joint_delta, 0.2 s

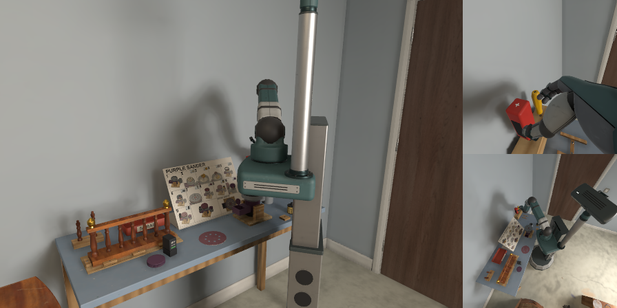R joints 79 58 96 -33 62, 229 -672 219, 62 -42 -66, -56 -83 0, 62, tips 16 8 124, 21 85 125, 4 86 125. Torso joints 819. Base. Camera -86 1114 684, 25 -94 -23, -97 -26 0

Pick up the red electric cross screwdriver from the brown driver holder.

R500500500500499499t500500500i500499500m500500500
